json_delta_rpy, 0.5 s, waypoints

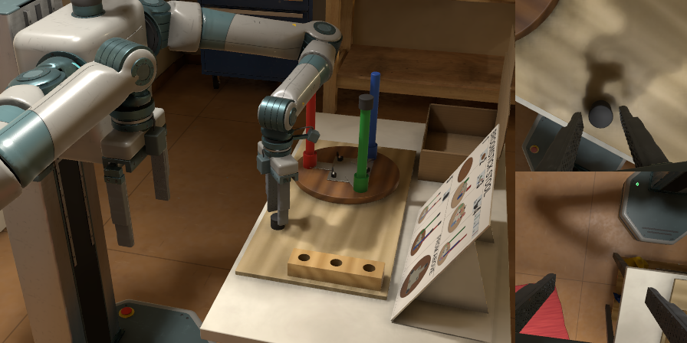R 331 -390 330, 0 1 -100, 2 100 1, 128. L 432 79 51, 0 0 -100, 61 -79 0, 52. Base. Camera 776 -1236 944, -25 83 -50, 96 27 -2

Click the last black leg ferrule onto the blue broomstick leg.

{"right": {"position": {"x": 0.2, "y": -0.4, "z": -0.2}}, "left": {"position": {"x": 2.2, "y": -0.5, "z": -15.2}, "rotation": {"roll": 0.0, "pitch": -0.1, "yaw": -0.3}}, "base": {"forward": -0.2, "left": 0.4, "turn_left": 0.0}}
